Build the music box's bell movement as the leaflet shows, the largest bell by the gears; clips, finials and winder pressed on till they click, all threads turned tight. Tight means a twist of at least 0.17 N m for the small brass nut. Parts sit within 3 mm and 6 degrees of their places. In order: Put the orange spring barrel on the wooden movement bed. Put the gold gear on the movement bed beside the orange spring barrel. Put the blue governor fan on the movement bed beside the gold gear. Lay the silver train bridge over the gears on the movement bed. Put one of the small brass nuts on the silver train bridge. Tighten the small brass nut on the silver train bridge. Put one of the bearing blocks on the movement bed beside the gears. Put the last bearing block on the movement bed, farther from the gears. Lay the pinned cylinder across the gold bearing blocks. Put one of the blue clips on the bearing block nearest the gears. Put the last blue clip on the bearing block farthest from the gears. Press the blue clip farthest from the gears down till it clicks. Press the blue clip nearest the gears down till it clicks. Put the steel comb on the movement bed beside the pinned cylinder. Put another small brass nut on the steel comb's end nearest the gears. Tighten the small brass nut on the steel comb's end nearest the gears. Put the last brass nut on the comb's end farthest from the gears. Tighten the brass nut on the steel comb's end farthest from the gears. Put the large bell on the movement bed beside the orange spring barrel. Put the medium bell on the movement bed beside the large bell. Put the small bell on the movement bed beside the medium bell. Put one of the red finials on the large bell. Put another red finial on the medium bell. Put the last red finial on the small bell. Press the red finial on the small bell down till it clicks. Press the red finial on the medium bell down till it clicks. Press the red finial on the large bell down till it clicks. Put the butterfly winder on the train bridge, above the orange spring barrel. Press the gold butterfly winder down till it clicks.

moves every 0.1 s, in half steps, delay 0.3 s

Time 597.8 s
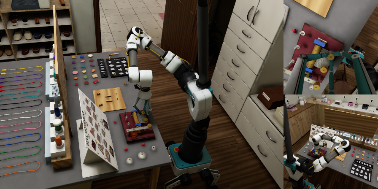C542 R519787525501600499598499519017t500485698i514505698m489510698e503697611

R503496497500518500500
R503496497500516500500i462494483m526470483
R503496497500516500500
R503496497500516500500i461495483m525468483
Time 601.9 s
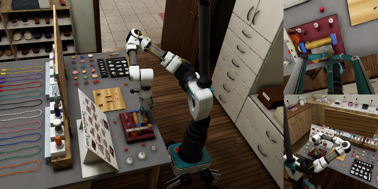C542 R519785526500600499551501586013t500484699i503508694m487507699e501702612

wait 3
R502498499500500500500i503499503
hold
Ri502499502
Rt500504499i501497500m506497498
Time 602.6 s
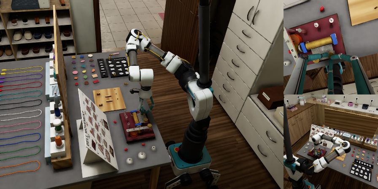C542 R519785525500600499551501586009t500485699i501505694m488507699e501702612

Rt500504499i499497500m507496498
R502498499500500500500t500505499i498496499m509495497
Rt500506498i496497498m510494496
Rt500507498i495497498m511494496
Rt500508497i494497498m513493495
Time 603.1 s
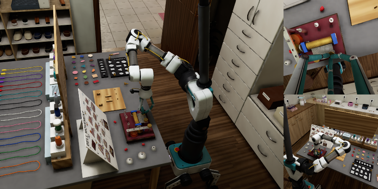C542 R519784525500600498551501586004t500490698i503502696m491505698e501702612

R502498499t500509497i494497498m514492494
Rt500510496i493496497m515491493
Rt500511496i492496496m516490493
Rt500512496i491495496m517489492
Rt500513495i491495495m518489491
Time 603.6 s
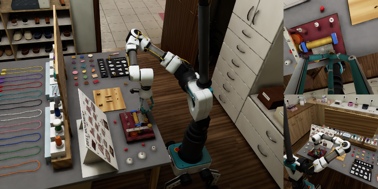C542 R520784525500600498551501586001t500490698i500500695m492505698e501702612

R498504501501498502500t500509496i495497497m514491493
R496512502501496502500t500499500i507504502m502498498
R494514502503492501500t500490502i518510505m491504501
R494514502503490501500t500488502i519511505m489506502
Rt500485504i517510505m487507503
Ri520511507
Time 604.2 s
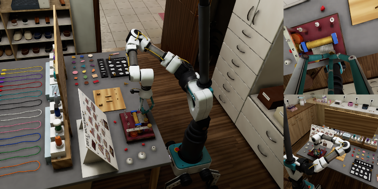C542 R520784525500600498550502587001t500490697i501501695m492505697e501702612

R500508500503478501500t500499500i524512508m498501500
R500510500503452501500i527513509m501499500
R498510501501448502500t500502499i529514509
R498510501500466500500i531515510
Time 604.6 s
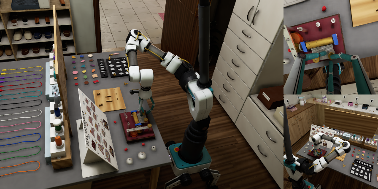C542 R519785525500600499546501589023t500476700i504504693m479512700e501703612

Ri534515510
Ri537516510
Ri539517510
Ri541517510
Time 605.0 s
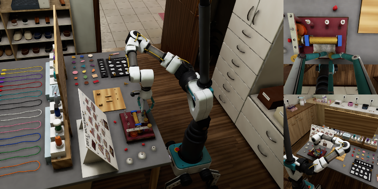C542 R519785525500600499524501597023t500478699i506506694m481511700e500704611

Rt500503500i518506508m504498500
Rt500505500i508502506m505497500
Ri506501505
Rt500505500i507501505m505497500
Rt500501500i510503505m501499499
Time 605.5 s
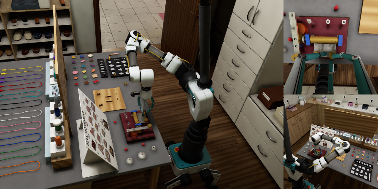C542 R519785525500600499523501597020t500479699i506506695m482510700e499705611

Rt500507498i501498503m511494496
Rt500515494i491492497m523488490
Rt500523490i480486491m533482484
Rt500520491i483488492m531483485
R498508501501498502500t500511496i495496498m523486490
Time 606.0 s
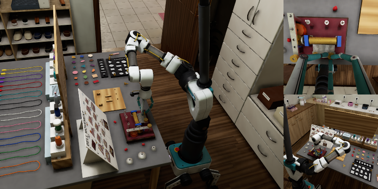C542 R519785525500600499523501597012t500485699i503504694m485508699e499705612

Rt500509497i505502503m518488493
Rt500510497i505502503m519487492
Rt500509497i504501502
Ri504501502m517489493
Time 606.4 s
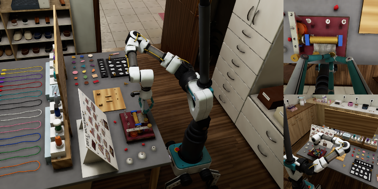C542 R520785525500600499523501597010t500492695i486493687m492507696e499705611

Rt500507498i505502503m516489494
Ri506502503
Rm515490494
Rt500507498
Rt500506498i506502503m514491495
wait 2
R500500500500500500500
hold
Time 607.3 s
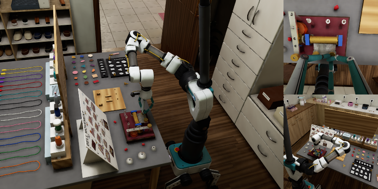C542 R520785525500600499522501597007t500492695i490495689m491506696e499705612

hold
hold
R502498499500500500500
hold
hold
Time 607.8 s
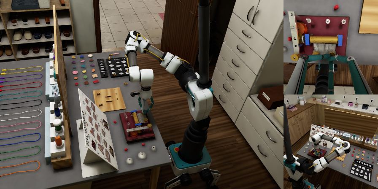C542 R520785525501600499523501597007t500491696i490496689m492506697e500705612

hold
R502498499
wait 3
Rt500506498
R496506500501498502500t500504499i508503504m509493496
R492512501502496504500t500497501i517509507m500498499
R492512501503492503500t500489503i525514509m491504502
R492512501503492501500t500487504i527515510m489505503
